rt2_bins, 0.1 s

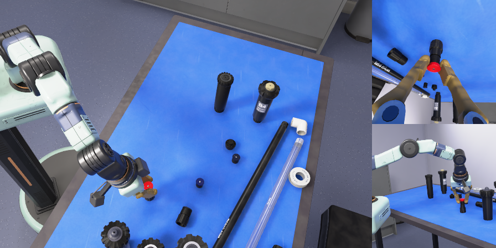R 237 -396 62, 40 -2 -92, 5 100 0, 18. Camera 149 -726 828, 27 50 -82, 91 -42 5

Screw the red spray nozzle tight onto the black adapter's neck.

0 128 128 128 128 128 128 255
